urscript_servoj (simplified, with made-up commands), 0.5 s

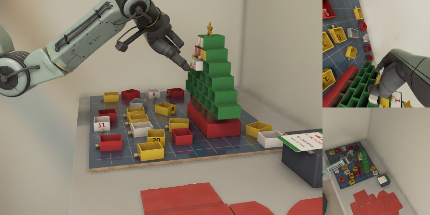R joints 17 28 98 47 -92 -104, 730 -39 187, 70 -3 -71, 4 100 0, 29, tips 20 23 148, 19 90 150, 8 52 89, -13 49 79. Torso joints 636. Base. Camera 460 -938 363, 22 93 -31, 97 -23 -1
servoj([0.3044, 0.4945, 1.7169, 0.8164, -1.6056, -1.8133])
rq_move(191)
set_thumb([0.020, 0.023, 0.148])
set_index([0.019, 0.090, 0.150])
set_middle([0.008, 0.052, 0.089])
set_ring([-0.013, 0.049, 0.079])
set_torso([0.636])
set_base([0.000, 0.000, 0.0000])

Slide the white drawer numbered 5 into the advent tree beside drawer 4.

servoj([0.2987, 0.5285, 1.6593, 0.8148, -1.5852, -1.8280])
rq_move(190)
set_index([0.019, 0.089, 0.150])
set_middle([0.008, 0.053, 0.089])
